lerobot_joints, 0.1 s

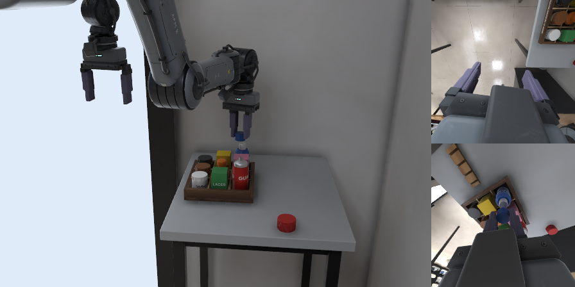R joints 19 2 5 74 15 -94 -12, 536 -313 148, 0 0 -100, -14 -99 0, 28. L joints 111 -8 -130 114 -43 4 -154, 320 -21 288, 0 0 -100, 0 -100 0, 94. Torso joints 653. Base. Camera -601 -572 555, 90 26 -35, 28 -96 0
{"right_j1.pos": 19.0, "right_j2.pos": 2.3, "right_j3.pos": 4.7, "right_j4.pos": 74.2, "right_j5.pos": 14.7, "right_j6.pos": -93.6, "right_j7.pos": -11.7, "right_grip.pos": 30, "left_j1.pos": 111.3, "left_j2.pos": -7.9, "left_j3.pos": -129.9, "left_j4.pos": 113.7, "left_j5.pos": -43.2, "left_j6.pos": 4.2, "left_j7.pos": -154.3, "left_grip.pos": 100, "t1.pos": 653.5, "forward.pos": 0.0, "left.pos": 0.0, "turn_left.pos": 0.0}

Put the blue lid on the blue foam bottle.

{"right_j1.pos": 21.4, "right_j2.pos": 2.2, "right_j3.pos": 5.5, "right_j4.pos": 69.6, "right_j5.pos": 14.1, "right_j6.pos": -91.0, "right_j7.pos": -11.9, "right_grip.pos": 26, "left_j1.pos": 111.3, "left_j2.pos": -7.9, "left_j3.pos": -129.9, "left_j4.pos": 113.8, "left_j5.pos": -43.2, "left_j6.pos": 4.2, "left_j7.pos": -154.3, "left_grip.pos": 100, "t1.pos": 653.5, "forward.pos": 0.0, "left.pos": 0.0, "turn_left.pos": 0.0}
